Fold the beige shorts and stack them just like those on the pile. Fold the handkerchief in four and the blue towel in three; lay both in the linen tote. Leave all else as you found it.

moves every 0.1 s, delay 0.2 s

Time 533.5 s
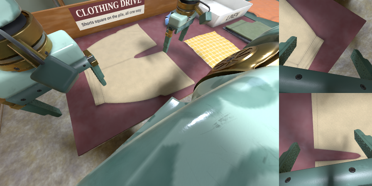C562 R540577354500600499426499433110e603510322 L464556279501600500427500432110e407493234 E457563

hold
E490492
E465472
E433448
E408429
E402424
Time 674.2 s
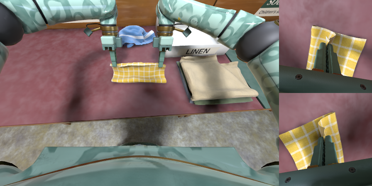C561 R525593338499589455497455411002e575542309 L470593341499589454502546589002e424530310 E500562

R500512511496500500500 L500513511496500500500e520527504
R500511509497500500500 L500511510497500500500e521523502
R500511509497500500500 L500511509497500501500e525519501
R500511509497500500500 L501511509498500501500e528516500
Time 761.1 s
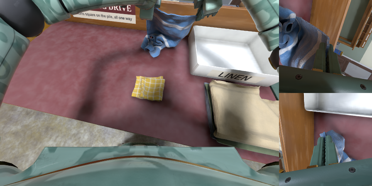C561 R566555378521581554508554416003e599541300 L513548388518552584510414551003e437522310 E500562

R500469495509503505500 L498477497496499502500
R499471496509503505500 L497478498496500501500
R499473496509504505500 L497479498495500501500e505486496
R500475497509504506500 L499481498495499501500e507486495
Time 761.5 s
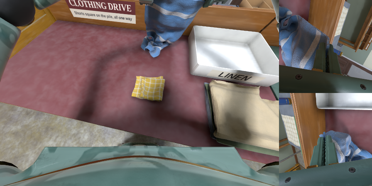C561 R566541376517574565499566425003e602537298 L511537387517558580512418557003e439517309 E500562

R500477499508503506500 L500483498496499501500
R500479500508503505500 L499485499496500501500
R500482500508503504500 L499487499496500501500
R500489499506502503500 L499492499
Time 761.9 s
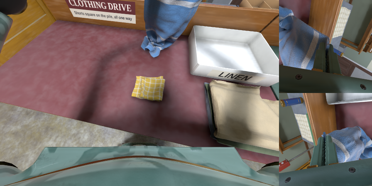C561 R566532376515567573490574434003e604535297 L511530387515563576513422562003e442511307 E500562

hold
hold
hold
hold
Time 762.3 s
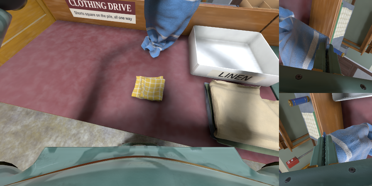C561 R566530376514565575487576437003e604535296 L511529387515564575513423563003e443511307 E500562

hold
hold
L500499498
hold
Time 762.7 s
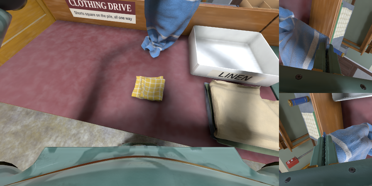C561 R566530376514565575487576436003e604535296 L511529387515564575513423563003e443511307 E500562

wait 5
R500498499 L499498499
R499491498501501500500 L499491498
R498483497 L498484497501500499500
R497477495502501500500 L497477496
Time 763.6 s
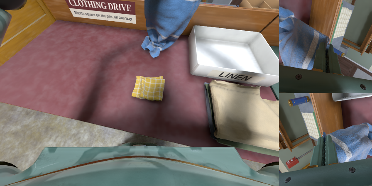C561 R566530376514565575487576436003e604534297 L511529386515564575513423563003e443510307 E500562

R497473495503500500500 L496474497502500500500
R497470494503500499500 L496471496502501500500
R497467494 L496468496503501499500
R496465493503501499500 L494465496503500499500
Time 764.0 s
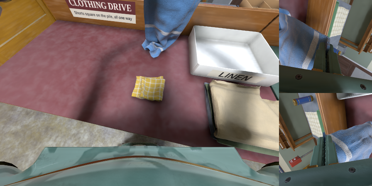C561 R565520374515563577487578439003e602528297 L510519385516562577513422561003e443506305 E500562

R496463493504501499500 L494463495503500499500
R496461493504501499500 L495462494503500500500e504482491
R497460493503501500500 L495461495503500500500e505481489
R496460492503501500500 L495460495503501499500
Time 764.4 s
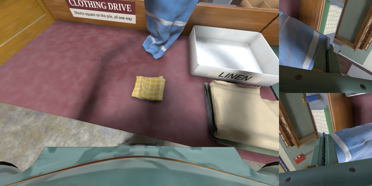C561 R563503372517559579488581442003e598519298 L507503383517559579512419557003e443500302 E500562

R496460492504500499500 L495460495503501499500
R496461493504500499500 L494462495503500499500
R497462493503501499500 L495463495503500499500
R497464493503501499500 L495464495503500499500
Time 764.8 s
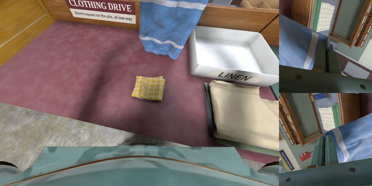C561 R562489370518556581488583446003e593509297 L505488382518556581512417555003e447493298 E500562

R497466494503501499500 L495466496503500500500
R497469494503501500500 L496468497503500500500
R498472494503501500500 L497472497503500500500
R499477495 L497477497
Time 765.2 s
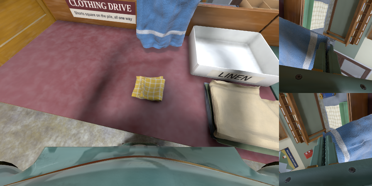C561 R560473367519553583488585449003e587500296 L503472380519553583512415551003e454488292 E500562

R499481496502500499500 L497480497502500499500e535492479
R499487497 L497487498e531497481
Le517499489
Le505500496
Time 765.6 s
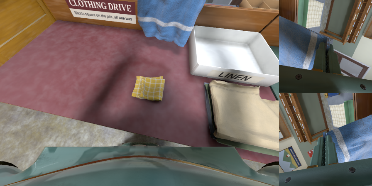C561 R559465366520551584488586451003e583495294 L503465379521551584511414550003e467485285 E500562

Le501501499
L499500500e499502500
Le498501500
hold
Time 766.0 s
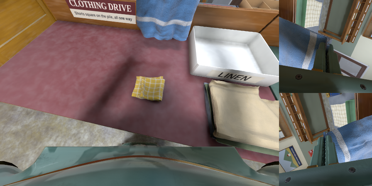C561 R559465366520550584489586451003e583495294 L502465379520550584511414549003e468485284 E500562

hold
hold
hold
hold
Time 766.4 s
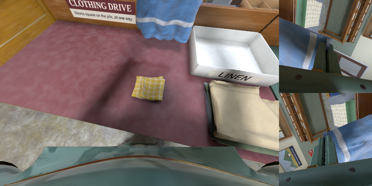C561 R559465366520550584489586451003e583495294 L502465379520550584511414549003e468485284 E500562

hold
hold
hold
hold
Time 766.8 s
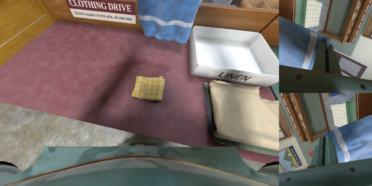C561 R559465366520550584489586451003e583495294 L502465379520550584511414549003e468485284 E500562

hold
hold
hold
hold
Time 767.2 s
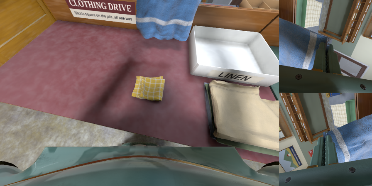C561 R559465366520550584489586451003e583495294 L502465379520550584511414549003e468485284 E500562

hold
hold
hold
hold
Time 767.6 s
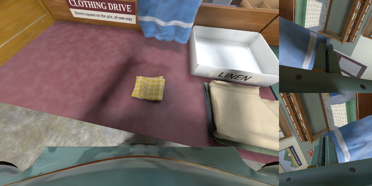C561 R559465366520550584489586451003e583495294 L502465379520550584511414549003e468485284 E500562

hold
hold
hold
hold
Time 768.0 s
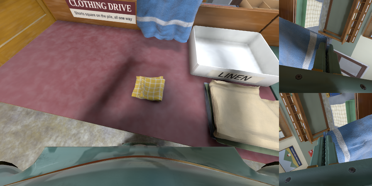C561 R559465366520550584489586451003e583495294 L502465379520550584511414549003e468485284 E500562

hold
hold
hold
hold
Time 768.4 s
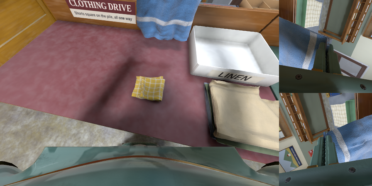C561 R559465366520550584489586451003e583495294 L502465379520550584511414549003e468485284 E500562

hold
hold
hold
hold
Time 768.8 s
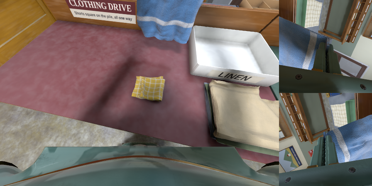C561 R559465366520550584489586451003e583495294 L502465379520550584511414549003e468485284 E500562

hold
hold
hold
hold
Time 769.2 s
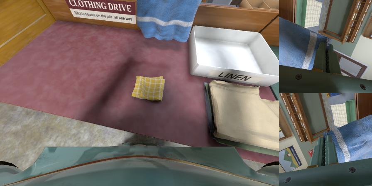C561 R559465366520550584489586451003e583495294 L502465379520550584511414549003e468485284 E500562

hold
hold
hold
hold
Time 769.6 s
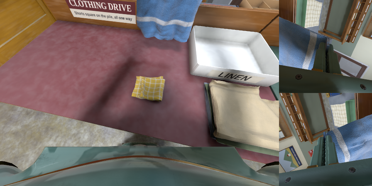C561 R559465366520550584489586451003e583495294 L502465379520550584511414549003e468485284 E500562

hold
hold
B500501500
B501507498
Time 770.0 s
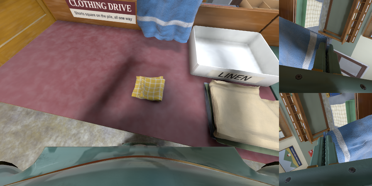C561 R559465366520550584489586451003e583495294 L502465379520550584511414549003e468485284 E500562

B502517494
B503528490
B505539488
B506547485
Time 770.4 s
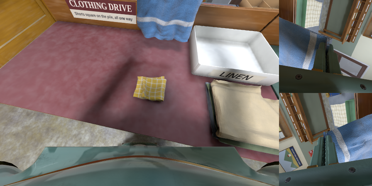C561 R559465366520550584488586451003e582495294 L503465379520551584511414549003e468485284 E500562

B507555482
B508561480
B509565479
B510567478
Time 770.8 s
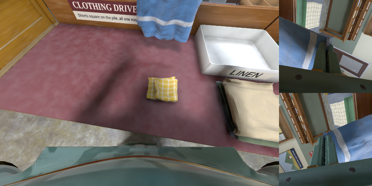C561 R559465366520550584488587451003e583495294 L503465379520550584511414549003e468485284 E500562

B510569477
B509566478
B508563479
B508559481
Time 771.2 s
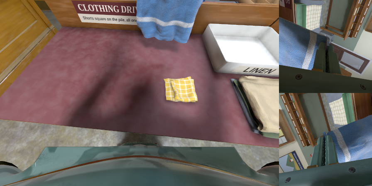C561 R559465366520550584489586451003e583495294 L502465379520550584511414549003e469485284 E500562

B507552483
B506545485
B504535488
B503524492
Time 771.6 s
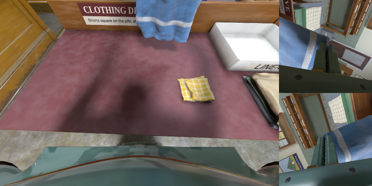C561 R559465366520550584489587451003e583495294 L502465379520550584511414549003e469485284 E500562

B502514496
hold
hold
hold
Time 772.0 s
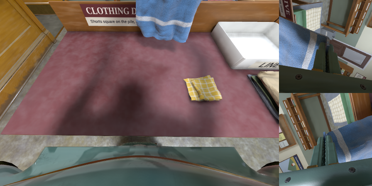C561 R559465366520550584489586451003e583495294 L502465379520550584511414549003e468485284 E500562

hold
hold
hold
R501499499
